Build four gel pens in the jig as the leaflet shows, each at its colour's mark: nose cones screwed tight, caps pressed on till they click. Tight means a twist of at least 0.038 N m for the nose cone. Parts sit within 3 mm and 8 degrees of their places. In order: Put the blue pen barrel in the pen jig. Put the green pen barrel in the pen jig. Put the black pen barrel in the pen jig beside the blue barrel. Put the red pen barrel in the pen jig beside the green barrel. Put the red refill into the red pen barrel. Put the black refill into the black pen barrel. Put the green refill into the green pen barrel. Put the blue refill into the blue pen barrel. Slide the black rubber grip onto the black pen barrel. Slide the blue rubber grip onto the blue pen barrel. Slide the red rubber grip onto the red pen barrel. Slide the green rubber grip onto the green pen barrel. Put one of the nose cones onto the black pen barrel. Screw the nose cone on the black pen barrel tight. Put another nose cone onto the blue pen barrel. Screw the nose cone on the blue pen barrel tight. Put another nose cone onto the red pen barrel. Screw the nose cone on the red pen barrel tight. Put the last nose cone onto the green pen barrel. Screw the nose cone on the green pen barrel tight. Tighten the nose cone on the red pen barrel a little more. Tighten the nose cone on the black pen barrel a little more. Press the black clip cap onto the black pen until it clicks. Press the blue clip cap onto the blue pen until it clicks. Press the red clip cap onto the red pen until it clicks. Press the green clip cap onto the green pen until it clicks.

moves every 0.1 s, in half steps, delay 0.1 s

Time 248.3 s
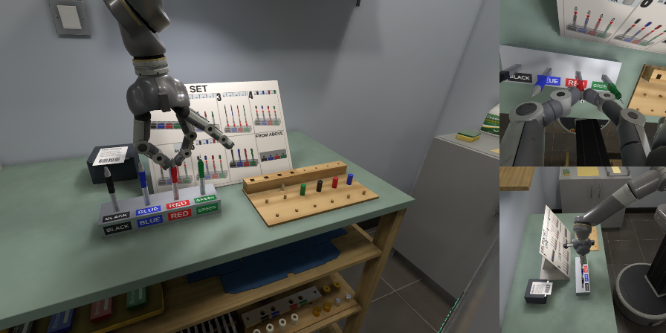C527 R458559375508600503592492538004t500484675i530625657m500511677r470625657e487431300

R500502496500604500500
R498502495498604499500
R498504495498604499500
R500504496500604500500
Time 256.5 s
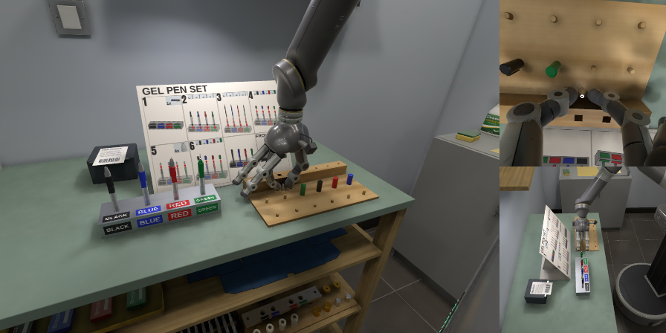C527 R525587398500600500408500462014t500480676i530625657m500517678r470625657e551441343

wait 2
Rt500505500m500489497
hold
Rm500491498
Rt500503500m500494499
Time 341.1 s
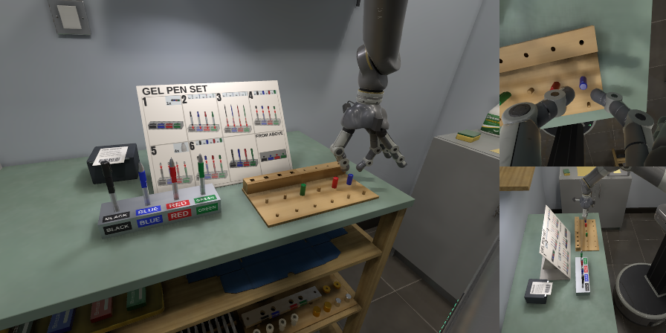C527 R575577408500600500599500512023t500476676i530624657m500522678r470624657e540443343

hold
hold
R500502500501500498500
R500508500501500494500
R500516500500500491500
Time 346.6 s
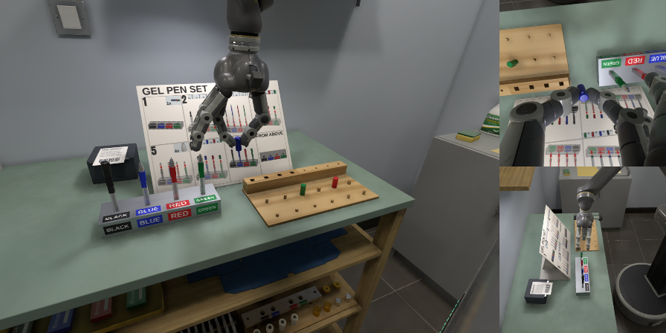C527 R492549383495600499405494469006t500484675i530595676m500514680r470595676e538416322

R436486483499426502500
R433484481500424500500
R430486482500424500500
R423486478500424500500
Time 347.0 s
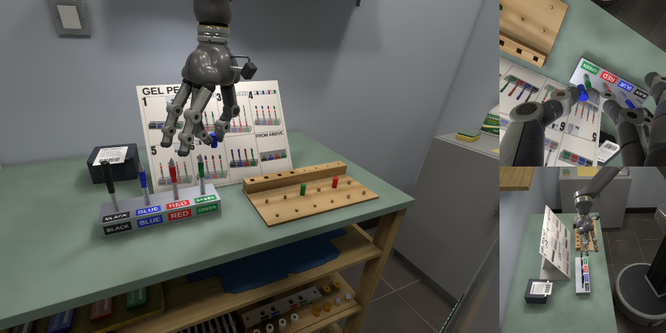C527 R478546379496600496438494422006t500484675i530595676m500514680r470595676e536419324

R420488476500426500500
R412490474500428500500
R404496472500434500500
R406508471500458500500
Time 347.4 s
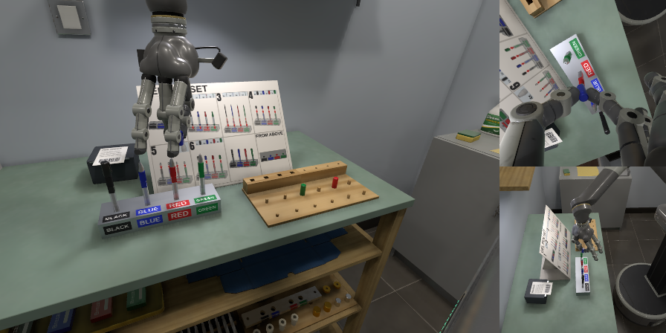C527 R460543374499600494491494401006t500484675i530595676m500514680r470595676e529424327

R418520475500482500500
R449526485500494500500
R479526493
R496516498
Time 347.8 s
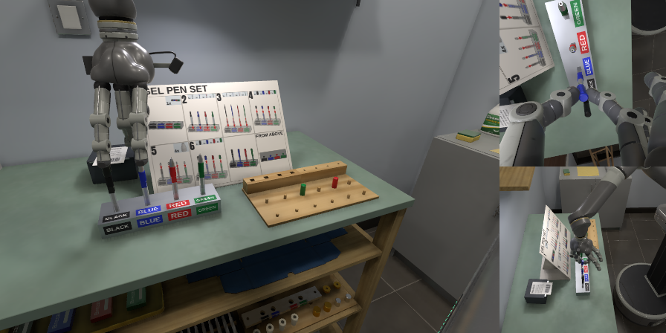C527 R444546369501600494512494401006t500484675i530595676m500514680r470595676e518431328

hold
hold
hold
R499506502495500502500
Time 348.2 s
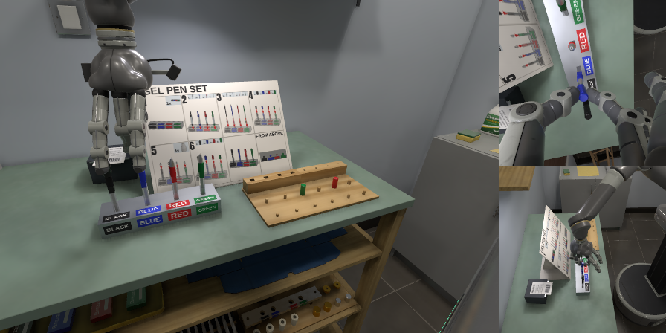C527 R443549368501600494512494401006t500484675i530595676m500514680r470595676e517432329

R499514502490500501500
R501520503493500501500
R499520502497500501500
R500520500
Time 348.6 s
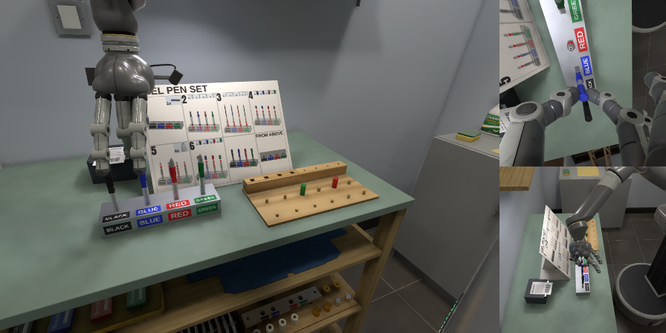C527 R443551369501599489512490401006t500484675i530595676m500514680r470595676e517436331

R501520498
R500518500
R500514500
R500512500
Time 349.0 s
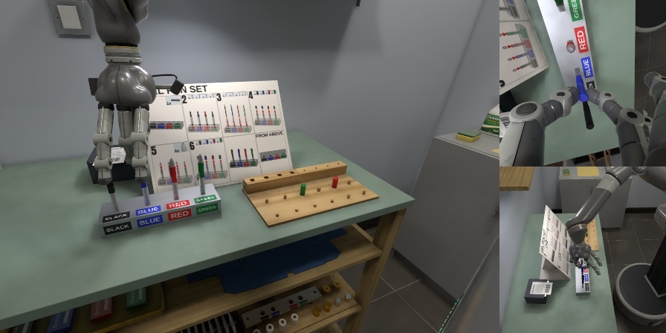C527 R443556369500599489512489401006t500484675i530595676m500514680r470595676e516438332

R503514499
R502516501
R502518501
hold
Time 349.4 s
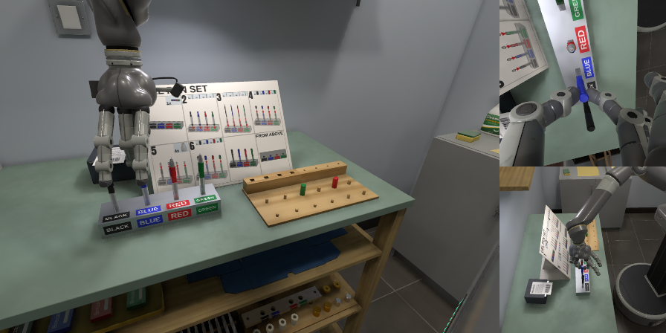C527 R442557369500599489512489401006t500485675i530595676m500514679r470595676e516439333

Rt500528485m500451467
hold
Rt500529485m500451468
hold
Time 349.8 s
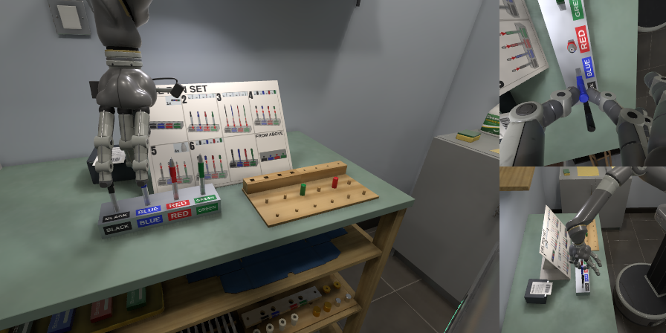C527 R442557369500599489512489401006t500485675i530595676m500514679r470595676e516439333

hold
R501508498t500515493m500473487
R501502498t500499500m500499500
R501502498t500499500m500501500
R503502499t500498500m500502500
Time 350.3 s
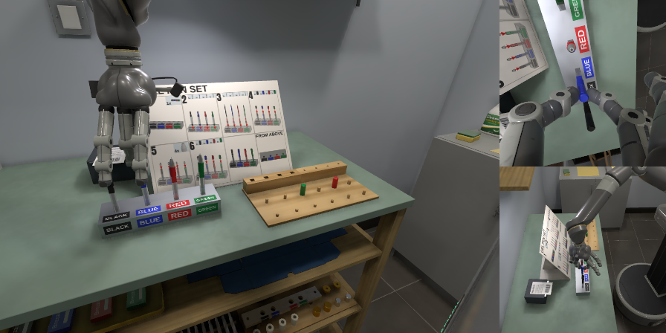C527 R442556369500599489512489401009t500483675i530595676m500515680r470595676e516438333

Rt500497500m500502500
R500500500t500492500i500508496m500508499r500509496
R500488500t500490500i500515492m500508498r500517491
R500472500t500495500i500522487m500504498r500520488
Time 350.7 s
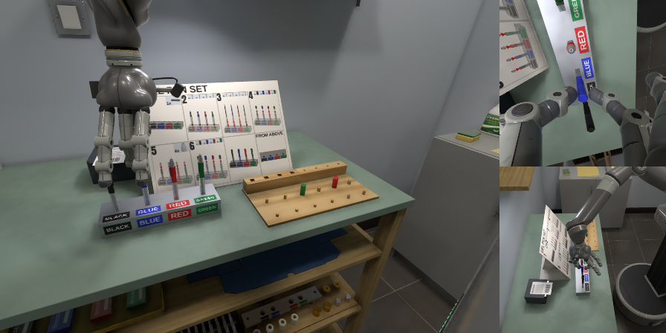C527 R443557369500599489512489401016t500480675i530596675m500519680r470597676e516438333

R506456501t500499500i500516490r500518487
R516450504i500511492m500499500r500513490
R543462513500504500500i500508494r500508493
R573478522500510500500i500506495r500505496
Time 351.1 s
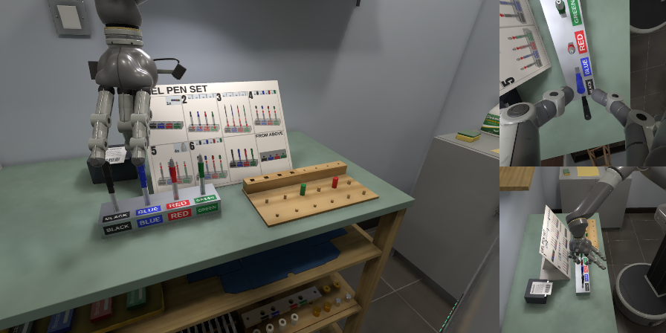C527 R445547369500599489512490401025t500475675i530619661m500523678r470621660e519433330

R593492526500516500500t500501501i500504497
R601502528500520500500
R601510528500524500500
R601514528501526498500
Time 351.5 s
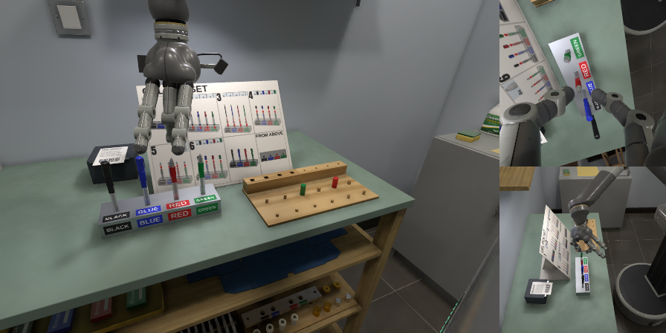C527 R466546375498600490499490400024t500476676i530625657m500523678r470625657e531426329

R603516529501530498500
R601518528501532498500
R601520528501532498500
R601520528501532498500
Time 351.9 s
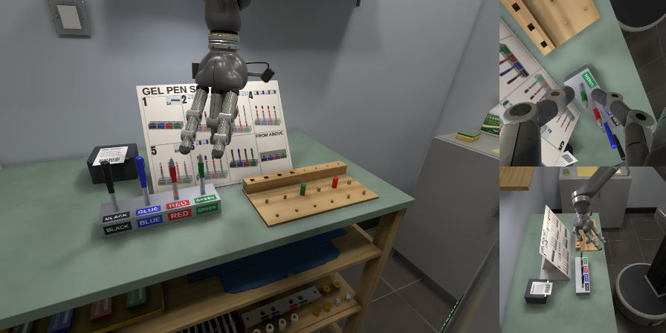C527 R488550382497600492475491403024t500476676i530625657m500523678r470625657e542422329

R599522527500532500500
R601524528501534498500
R598526529501534498500
R599528527501532498500
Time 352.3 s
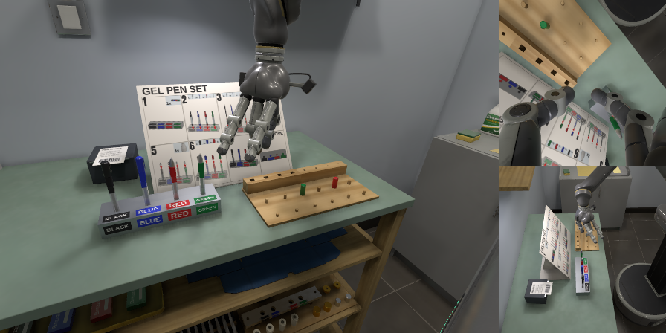C527 R511555389496600493451492413024t500476676i530625657m500523678r470625657e552422329

R599528527501530498500
R599530527503530499500
R597532526503528499500
R595532527501526498500
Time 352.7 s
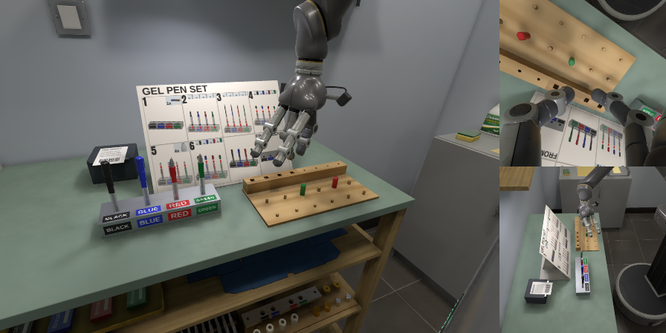C527 R533562395495600495432493427024t500476676i530625657m500523678r470625657e561424331

R596536528501522498500
R595540527501518498500
R586542522501512498500
R571542521501506498500
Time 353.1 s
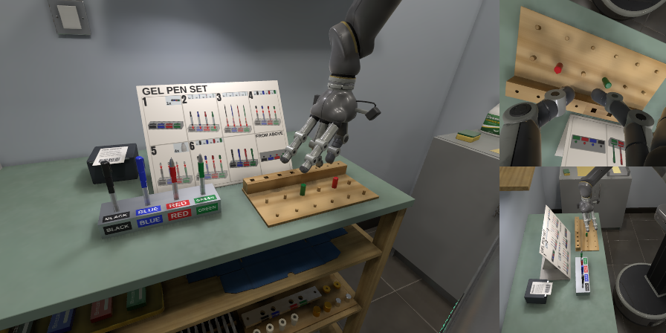C527 R554570401495600496421494439024t500476676i530625657m500523678r470625657e570430335

R547536514
R526528507
R508514502
hold
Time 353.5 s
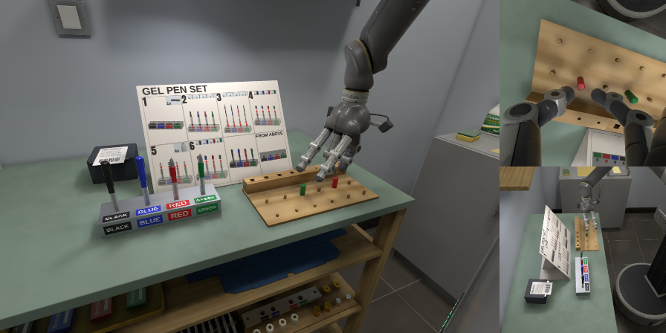C527 R563577404495600496420494440024t500476676i530625657m500523678r470625657e575437338

hold
hold
R500506500
R499514497
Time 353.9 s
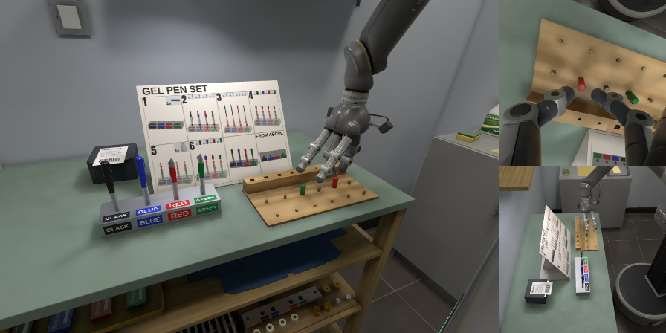C527 R563577404496600496420494440024t500476676i530625657m500523678r470625657e575437338

R499522497
R500524500
R500524500
R500522500
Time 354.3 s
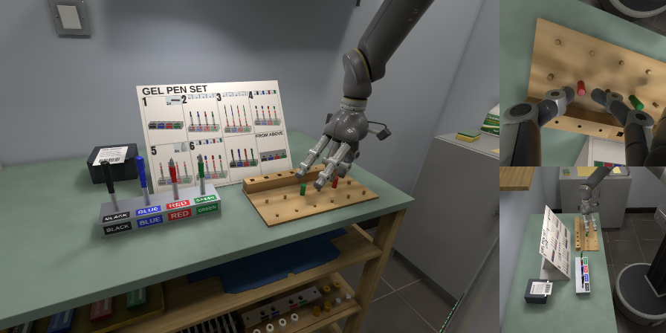C527 R563582404496600496420494440024t500476676i530625657m500523678r470625657e575440340

R500518500
R500512500
hold
hold
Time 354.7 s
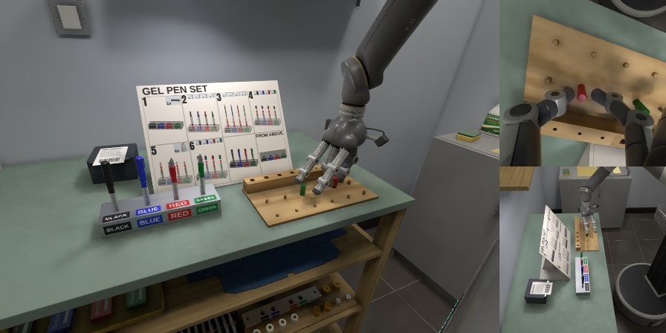C527 R562586404496600496420494440024t500476676i530625657m500523678r470625657e575443341

hold
Rt500507500m500491501
hold
Rm500490500
Rm500494499
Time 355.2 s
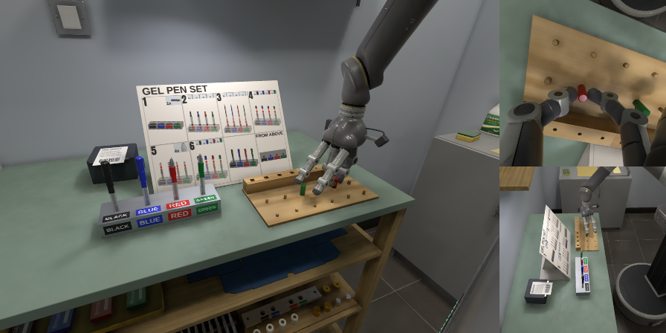C527 R562586403496600496420494440012t500481676i530625657m500516679r470625657e575443341

Rt500504499m500491497
Rt500506498m500488495
Rt500508497m500485494
Rt500510497m500483493
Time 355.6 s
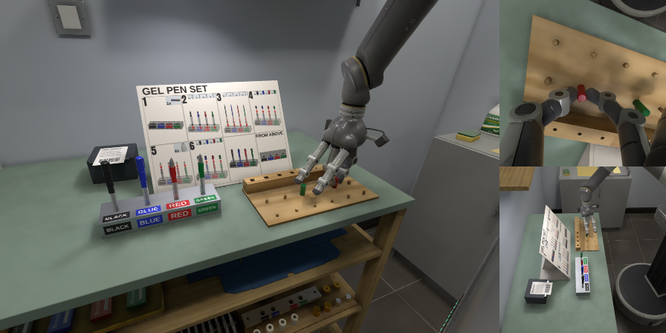C527 R562586403496600496420494440009t500481677i530625657m500513679r470625657e575443341

Rt500511496m500483493
Rt500513495m500483492
hold
hold
R500490500t500512495i500498501m500482492r500498501
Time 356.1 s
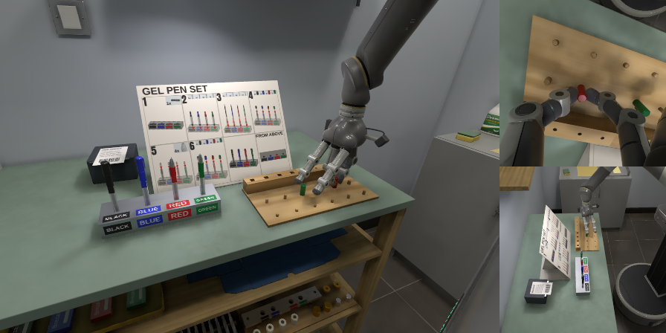C527 R562586403496600496420494440008t500482676i530625657m500513679r470625657e575443341

R498476499t500522489i500495504m500466481r500495504
R487458495500502500500t500531483i500493506m500454469r500493506
R470446492500506500500i500492506r500492506
R446444486500516500500i500492506r500492506
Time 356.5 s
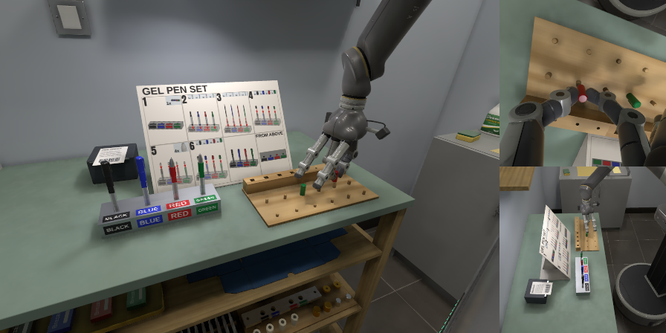C527 R561579403496600497420495441006t500483675i530619662m500513679r470619662e574439339

R427448480500526500500t500529485i500492506r500492506
R417452477499532502500i500492505r500492505
R413456475499538502500i500492505r500492505
R413460475498544499500i500492505r500492505
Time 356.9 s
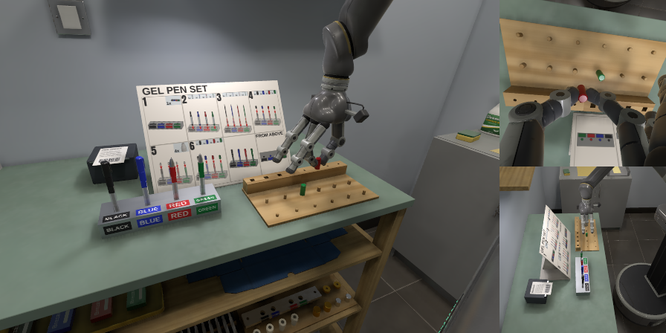C527 R544568398494600498409494459006t500484675i530608670m500513679r470608669e565428334

R411464476498546499500i500492505r500492505
R408466477499548502500r500492504
R409466475499550502500
R409468475500552500500
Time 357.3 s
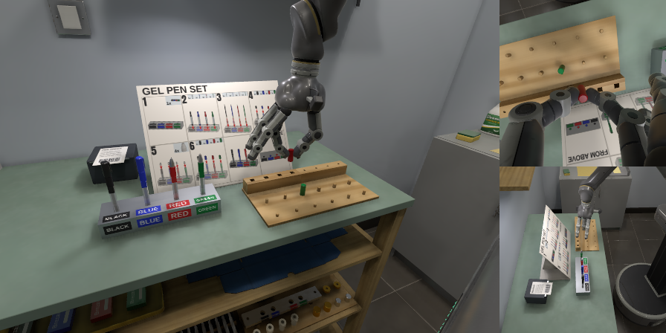C527 R524560393494600500400494495006t500484675i530600675m500513679r470598675e552421328

R407470474498552499500r500497501
R407472474498552499500
R408472477500552500500
R407474474499550502500
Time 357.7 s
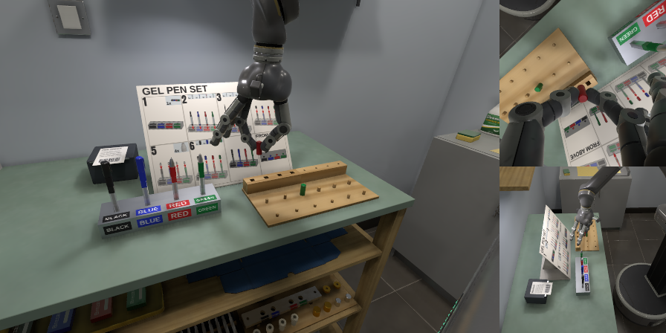C527 R504553387495600502406495535006t500484675i530599675m500513679r470595676e537416321

R407476474500548500500
R405478473500544500500
R404482475500540500500
R406484476500536500500
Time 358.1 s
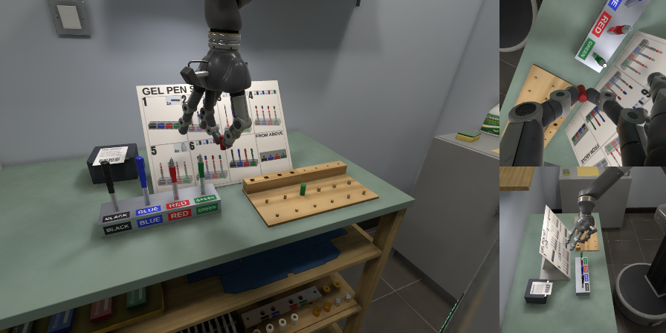C527 R485548382496600503422494563006t500484675i530599675m500513679r470595676e524414314

R407488474500530500500
R411496476502520501500
R424504481502510501500
R450512486
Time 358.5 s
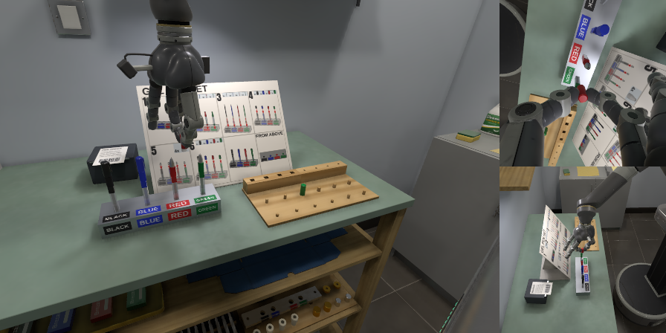C527 R463546376497600505439494579006t500484675i530599675m500513679r470595676e512416309

R476516494
R492510498
hold
hold
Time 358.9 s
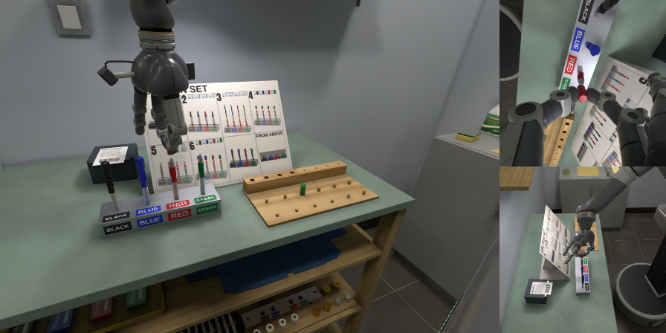C527 R458549374497600505440494580006t500484675i530599675m500513679r470595676e508419309

hold
R500508500501500503500m500453468
R500516500
R499518502502500501500
R499518502
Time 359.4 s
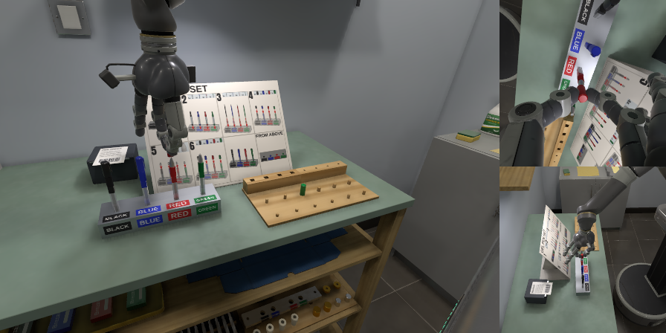C527 R458550374495600505440493580006t500484675i530599675m500513679r470595676e508419310

R500520500
R501520498
R501518498
R500516500
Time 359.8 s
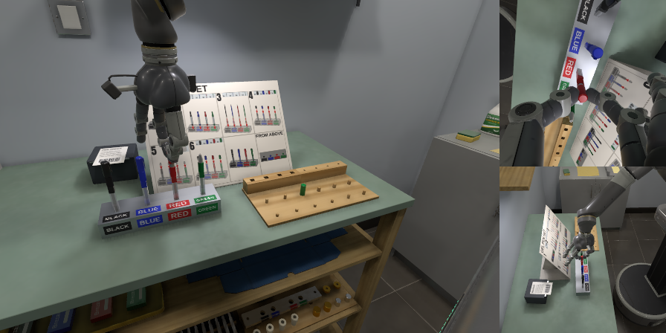C527 R458555374495600506440493580006t500484675i530599675m500513678r470595676e507421311

R501520498
R499516502
R501514498
R501516498
